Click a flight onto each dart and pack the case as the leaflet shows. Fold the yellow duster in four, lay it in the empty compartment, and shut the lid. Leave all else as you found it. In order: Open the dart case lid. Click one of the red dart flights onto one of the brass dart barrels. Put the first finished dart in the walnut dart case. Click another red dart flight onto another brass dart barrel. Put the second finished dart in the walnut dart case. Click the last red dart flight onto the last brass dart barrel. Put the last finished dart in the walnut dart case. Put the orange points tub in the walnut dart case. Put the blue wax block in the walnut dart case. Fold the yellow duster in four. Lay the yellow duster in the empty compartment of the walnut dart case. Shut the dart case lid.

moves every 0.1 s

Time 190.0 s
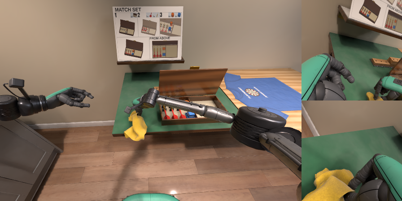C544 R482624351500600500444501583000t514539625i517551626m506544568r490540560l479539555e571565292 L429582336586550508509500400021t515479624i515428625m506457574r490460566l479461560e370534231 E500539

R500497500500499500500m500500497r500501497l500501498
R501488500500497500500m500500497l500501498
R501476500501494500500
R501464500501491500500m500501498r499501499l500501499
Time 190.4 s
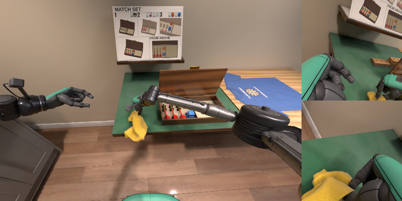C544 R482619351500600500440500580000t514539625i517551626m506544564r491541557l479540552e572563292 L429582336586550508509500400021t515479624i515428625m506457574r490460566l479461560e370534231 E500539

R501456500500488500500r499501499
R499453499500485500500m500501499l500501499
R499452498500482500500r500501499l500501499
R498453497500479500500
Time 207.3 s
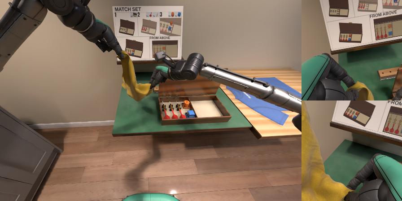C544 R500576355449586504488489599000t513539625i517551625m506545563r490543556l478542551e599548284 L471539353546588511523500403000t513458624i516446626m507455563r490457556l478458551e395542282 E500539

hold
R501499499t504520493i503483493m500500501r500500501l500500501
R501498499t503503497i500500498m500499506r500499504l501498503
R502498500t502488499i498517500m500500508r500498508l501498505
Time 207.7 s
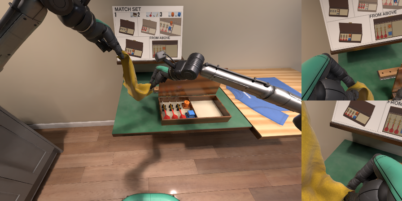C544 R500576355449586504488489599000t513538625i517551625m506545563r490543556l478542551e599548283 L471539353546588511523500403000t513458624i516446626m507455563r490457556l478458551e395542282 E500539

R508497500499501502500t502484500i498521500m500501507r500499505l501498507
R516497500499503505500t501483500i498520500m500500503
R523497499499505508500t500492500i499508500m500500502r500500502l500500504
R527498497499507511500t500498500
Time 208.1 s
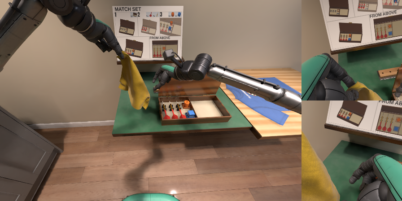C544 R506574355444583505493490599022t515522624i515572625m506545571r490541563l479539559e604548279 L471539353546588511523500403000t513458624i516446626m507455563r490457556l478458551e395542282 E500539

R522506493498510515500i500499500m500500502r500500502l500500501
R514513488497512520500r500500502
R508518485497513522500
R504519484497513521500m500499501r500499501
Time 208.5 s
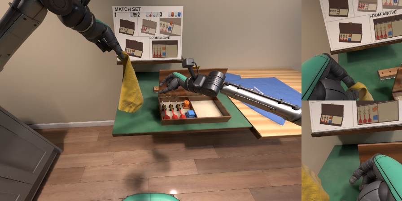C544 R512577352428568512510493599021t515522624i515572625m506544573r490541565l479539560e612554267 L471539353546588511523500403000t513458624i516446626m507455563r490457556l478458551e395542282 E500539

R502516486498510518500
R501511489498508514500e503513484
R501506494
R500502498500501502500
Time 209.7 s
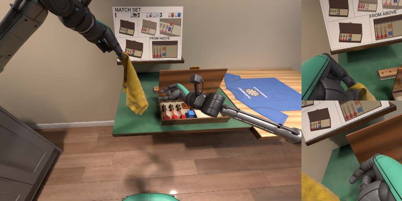C544 R513584347416550522525499597021t515522624i515572625m507543574r490540566l479539560e614560260 L471539353546588511523500403000t513458624i516446626m507455563r490457556l478458551e395542282 E500539

hold
hold
hold
hold
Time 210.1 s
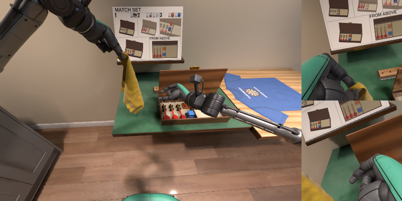C544 R513584347416550522525499597021t515522624i515572625m507543574r490540566l479539560e614560260 L471539353546588511523500403000t513458624i516446626m507455563r490457556l478458551e395542282 E500539

hold
hold
hold
hold
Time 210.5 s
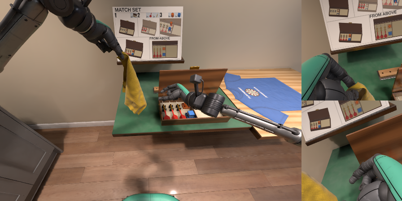C544 R513584347416550522525499597021t515522624i515572625m507543574r490540566l479539560e614560260 L471539353546588511523500403000t513458624i516446626m507455563r490457556l478458551e395542282 E500539

hold
hold
hold
hold
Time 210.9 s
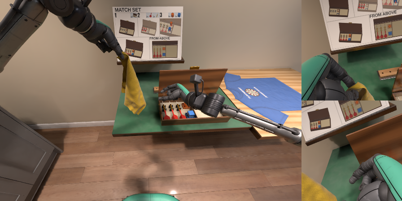C544 R513584347416550522525499597021t515522624i515572625m507543574r490540566l479539560e614560260 L471539353546588511523500403000t513458624i516446626m507455563r490457556l478458551e395542282 E500539

hold
hold
hold
hold
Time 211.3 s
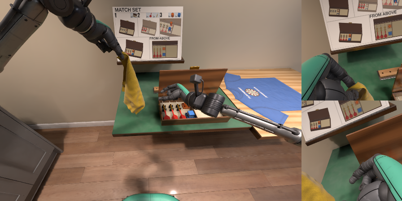C544 R513584347416550522525499597021t515522624i515572625m507543574r490540566l479539560e614560260 L471539353546588511523500403000t513458624i516446626m507455563r490457556l478458551e395542282 E500539

hold
hold
hold
hold
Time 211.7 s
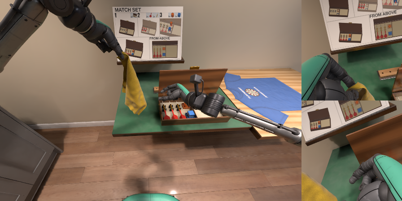C544 R513584347416550522525499597021t515522624i515572625m507543574r490540566l479539560e614560260 L471539353546588511523500403000t513458624i516446626m507455563r490457556l478458551e395542282 E500539

hold
hold
hold
hold
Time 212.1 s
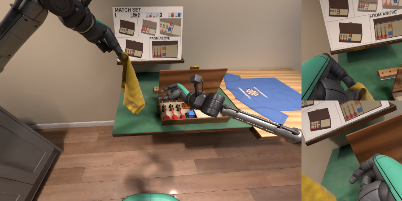C544 R513584347416550522525499597021t515522624i515572625m507543574r490540566l479539560e614560260 L471539353546588511523500403000t513458624i516446626m507455563r490457556l478458551e395542282 E500539

hold
hold
hold
hold
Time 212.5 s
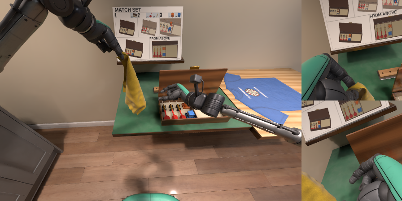C544 R513584347416550522525499597021t515522624i515572625m507543574r490540566l479539560e614560260 L471539353546588511523500403000t513458624i516446626m507455563r490457556l478458551e395542282 E500539

hold
hold
hold
hold
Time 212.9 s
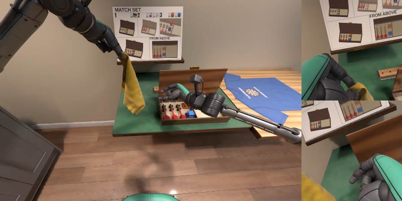C544 R513584347416550522525499597021t515522624i515572625m507543574r490540566l479539560e614560260 L471539353546588511523500403000t513458624i516446626m507455563r490457556l478458551e395542282 E500539

hold
hold
hold
hold
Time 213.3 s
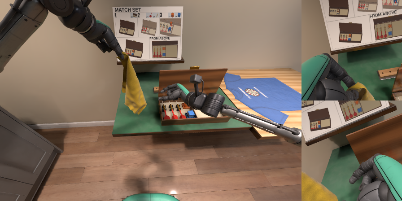C544 R513584347416550522525499597021t515522624i515572625m507543574r490540566l479539560e614560260 L471539353546588511523500403000t513458624i516446626m507455563r490457556l478458551e395542282 E500539

hold
hold
hold
hold
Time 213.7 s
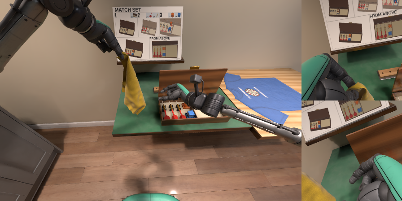C544 R513584347416550522525499597021t515522624i515572625m507543574r490540566l479539560e614560260 L471539353546588511523500403000t513458624i516446626m507455563r490457556l478458551e395542282 E500539

hold
hold
hold
hold
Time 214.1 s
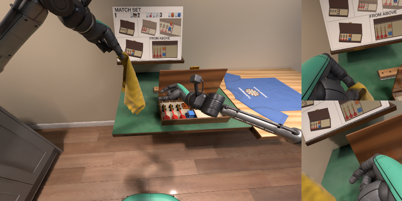C544 R513584347416550522525499597021t515522624i515572625m507543574r490540566l479539560e614560260 L471539353546588511523500403000t513458624i516446626m507455563r490457556l478458551e395542282 E500539

hold
hold
hold
hold
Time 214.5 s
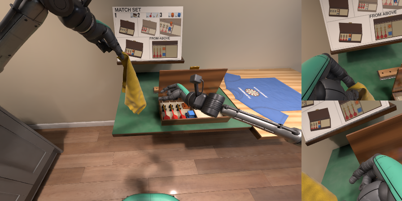C544 R513584347416550522525499597021t515522624i515572625m507543574r490540566l479539560e614560260 L471539353546588511523500403000t513458624i516446626m507455563r490457556l478458551e395542282 E500539

hold
hold
hold
hold
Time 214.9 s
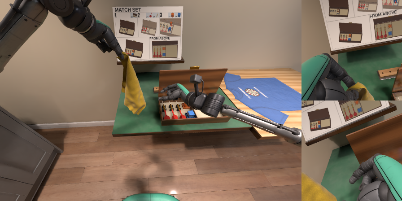C544 R513584347416550522525499597021t515522624i515572625m507543574r490540566l479539560e614560260 L471539353546588511523500403000t513458624i516446626m507455563r490457556l478458551e395542282 E500539

hold
hold
hold
hold
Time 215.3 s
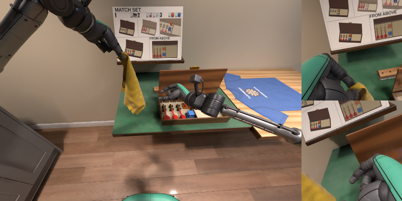C544 R513584347416550522525499597021t515522624i515572625m507543574r490540566l479539560e614560260 L471539353546588511523500403000t513458624i516446626m507455563r490457556l478458551e395542282 E500539

hold
hold
hold
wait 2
L499499503499494501500
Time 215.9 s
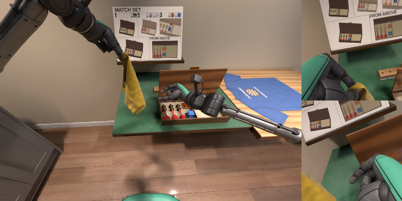C544 R513584347416550522525499597021t515522624i515572625m507543574r490540566l479539560e614560260 L471539353546588511523500403000t513458624i516446626m507455563r490457556l478458551e395542282 E500539

L499499507498487502500
L499499509497483502500
L499498510497481502500
L499499511497480503500
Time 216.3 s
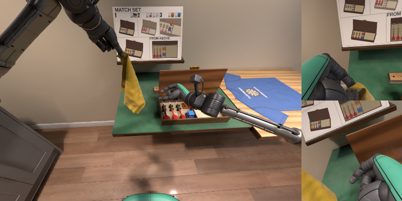C544 R513584347416550522525499597021t515522624i515572625m507543574r490540566l479539560e614560260 L470539357540590517544497410000t513458624i516447626m507455563r490457556l478458551e400539287 E500539

L499499511496480503500
L499498511496480503500
L499499511497480503500e522486513
L500500511497480503500e519480510
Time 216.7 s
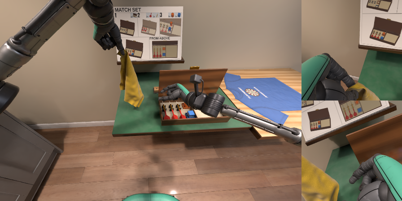C544 R513584347416550522525499597021t515522624i515572625m507543574r490540566l479539560e614560260 L469538362530593523569495428000t512458624i516447626m507455563r490457556l478458551e409534293 E500539

L499500511497480503500e518475508
L499500511497480503500e520473507
L499501512497480503500e521473505
L499502512496481503500e523475504
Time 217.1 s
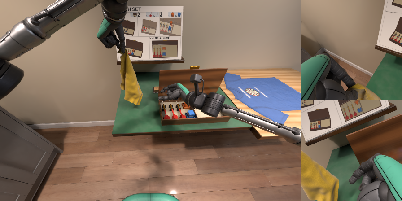C544 R513583347416550522525499597021t515522624i515572625m507543574r490540566l479539560e614560260 L468539368519595526587495452000t512458624i516447626m507455563r490457556l478458551e418523296 E500539

L499504513496481502500e526478504
L499507514497480502500e531481505
Re500499501 L499509515497480503500e535484504
Re501498501 L499511516497480503500e540488503
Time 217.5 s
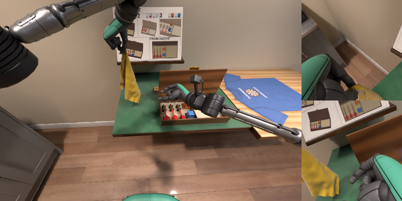C544 R513584347416550522525499597021t515522624i515572625m507543574r490540566l479539560e614560260 L467542374508597524598497479000t512458624i516447626m507455563r490457556l478458551e431515298 E500539

L499514514497481503500e543498504
L501514505498484502500e531503503
L504516494498488502500e518505502
Re500500500 L506513484499493501500t506479491i504522490e500498500
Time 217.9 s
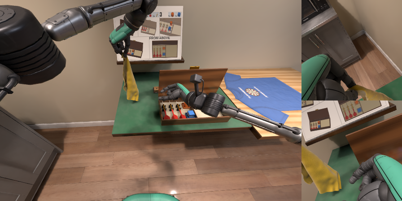C544 R513583347416550522525500597021t515522624i515572625m507543574r490540566l479539560e614559260 L467548376499598521600500503000t511458624i516447626m507455563r490457556l478458551e444515298 E500539

L508511478e488492498
L507509476e483490497
L507508476e486490497
L508509477e488493497
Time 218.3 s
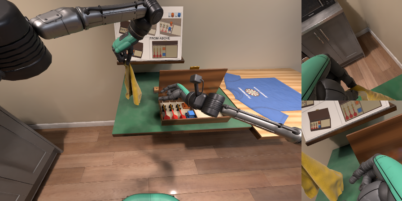C544 R513583347416550522525499597021t515522624i515572625m507543574r490540566l479539560e614560261 L471553366499598522600500506000t512458624i517447626m507455563r490457556l478458551e439511297 E500539

L508509477e489495497
L508507478e492494497
L507507480e494497498
L504503488
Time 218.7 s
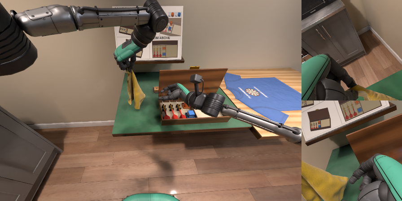C544 R513583347416550522525499597021t515522624i515572625m507543574r490540566l479539560e614559260 L474556357499598522600500505000t512458624i517447626m507455563r490457556l478458551e435509296 E500539

hold
hold
hold
L500500500
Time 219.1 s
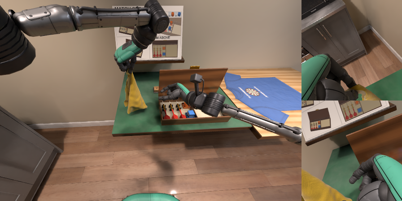C544 R513583347416550522525499597021t515522624i515572625m507543574r490540566l479539560e614559260 L475556356499598521600500506000t512458624i517447626m507455563r490457556l478458551e434509296 E500539

hold
hold
hold
hold
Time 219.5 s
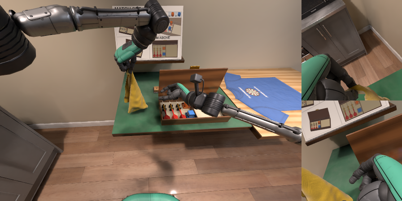C544 R513583347416550522525499597021t515522624i515572625m507543574r490540566l479539560e614559260 L475556356499598521600500506000t512458624i517447626m507455563r490457556l478458551e434509296 E500539

hold
hold
hold
hold
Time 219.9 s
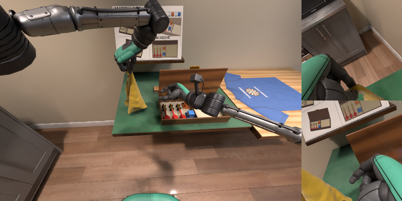C544 R513583347416550522525499597021t515522624i515572625m507543574r490540566l479539560e614559260 L475556356499598521600500506000t512458624i517447626m507455563r490457556l478458551e434509296 E500539

hold
hold
hold
hold
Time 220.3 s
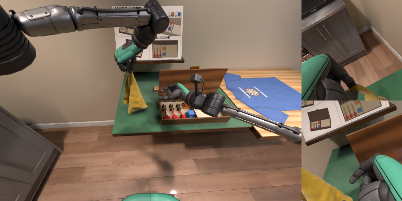C544 R513583347416550522525499597021t515522624i515572625m507543574r490540566l479539560e614559260 L475556356499598521600500506000t512458624i517447626m507455563r490457556l478458551e434509296 E500539

hold
hold
hold
hold
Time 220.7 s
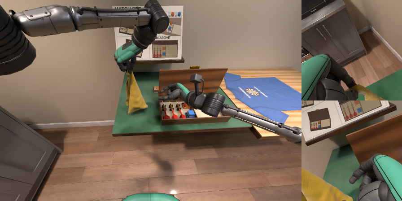C544 R513583347416550522525499597021t515522624i515572625m507543574r490540566l479539560e614559260 L475556356499598521600500506000t512458624i517447626m507455563r490457556l478458551e434509296 E500539

hold
hold
hold
hold
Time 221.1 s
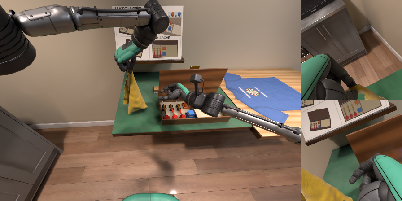C544 R513583347416550522525499597021t515522624i515572625m507543574r490540566l479539560e614559260 L475556356499598521600500506000t512458624i517447626m507455563r490457556l478458551e434509296 E500539

hold
hold
hold
hold
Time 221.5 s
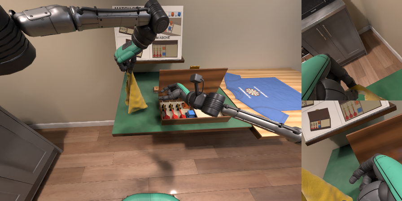C544 R513583347416550522525499597021t515522624i515572625m507543574r490540566l479539560e614559260 L475556356499598521600500506000t512458624i517447626m507455563r490457556l478458551e434509296 E500539

hold
hold
hold
hold
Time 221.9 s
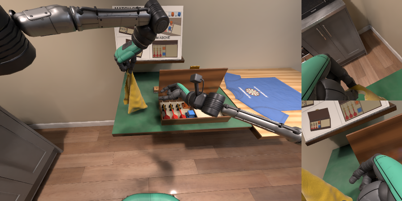C544 R513583347416550522525499597021t515522624i515572625m507543574r490540566l479539560e614559260 L475556356499598521600500506000t512458624i517447626m507455563r490457556l478458551e434509296 E500539

hold
hold
hold
hold
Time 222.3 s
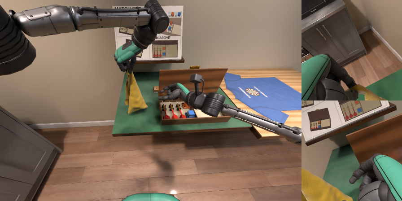C544 R513583347416550522525499597021t515522624i515572625m507543574r490540566l479539560e614559260 L475556356499598521600500506000t512458624i517447626m507455563r490457556l478458551e434509296 E500539

R493500494500506500500t500499500i500501500 L500496502501498501500
R485501487499512500500 L500493504501497500500
R479500481499517500500 L501491504501496500500
R475499479500520500500 L500491504501496500500
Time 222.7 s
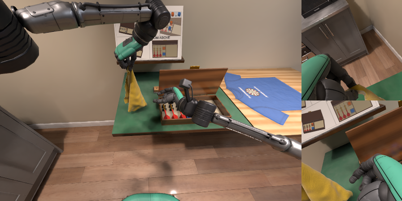C544 R507584343421551534539500592022t515521624i515573625m507543574r490540566l479539560e609567261 L475554357498598522600500509000t512458624i517447626m507455563r490457556l478458551e437508296 E500539

R472499481500522500500 L500491505501496500500
R471499485500522500500 L500492505500496500500
R468498491499522500500 L500492505500496500500
R466499497499522500500 L500491505501496500500
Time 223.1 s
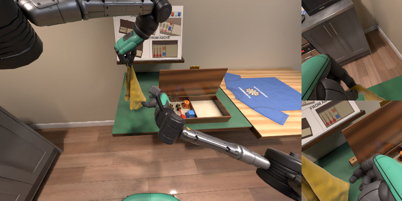C544 R494583337438551559569501572022t515521624i515573625m507543574r490540566l479539560e588584269 L475550360497597522599500516000t512458624i517447626m507455563r490457556l478458551e441506295 E500539

R465498503499521499500e430515522 L501491505501496501500
R465497508499519499500e434504520 L500492505501496501500
R467496512500517500500e438498517 L501492505501496500500
R469497514500516500500e443495512 L501492505501496500500
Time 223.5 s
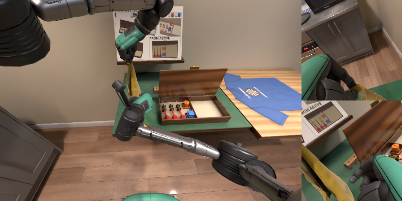C544 R481583342457552574586500550022t515521624i515573625m507543574r490540566l479539560e560587277 L475547362495597523598500522000t512458624i517447626m507455563r490457556l478458551e446504295 E500539

R473497512499513499500e452492509 L501491505501496500500
R479496509499510500500e465488509 L500491505501497500500
R489498505500506500500e482491507 L500495503500498500500
hold
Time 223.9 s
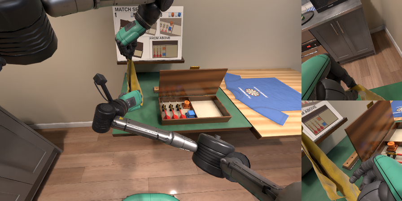C544 R474582345467553579592500539022t515521624i515573625m507543574r490540566l479539560e544583281 L475544364494597523597500526000t512458624i517447626m507455563r490457556l478458551e451503294 E500539

hold
hold
hold
hold
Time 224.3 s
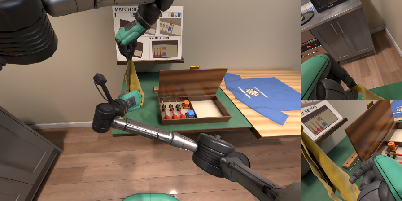C544 R474581345467552578592500539022t515521624i515573625m507543574r490540566l479539560e544583281 L475544364494597523597500526000t512458624i517447626m507455563r490457556l478458551e451503294 E500539

hold
hold
hold
hold
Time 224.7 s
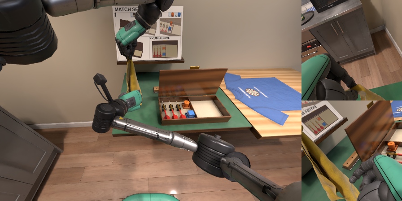C544 R474582345467553578592500539022t515521624i515573625m507543574r490540566l479539560e544583281 L475544364494597523597500526000t512458624i517447626m507455563r490457556l478458551e451503294 E500539

hold
hold
hold
hold
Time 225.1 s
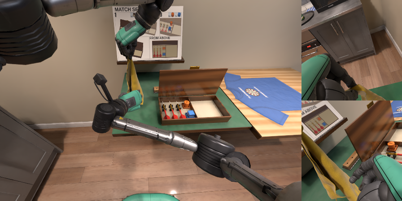C544 R474582345467553578592500539022t515521624i515573625m507543574r490540566l479539560e544583281 L475544364494597523597500526000t512458624i517447626m507455563r490457556l478458551e451503294 E500539

hold
hold
hold
hold
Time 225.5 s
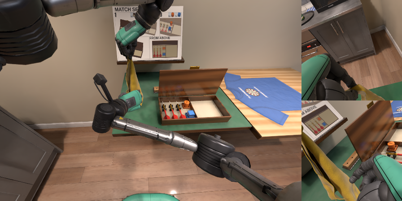C544 R474582345467553578592500539022t515521624i515573625m507543574r490540566l479539560e544583281 L475544364494597523597500526000t512458624i517447626m507455563r490457556l478458551e451503294 E500539

hold
hold
hold
hold
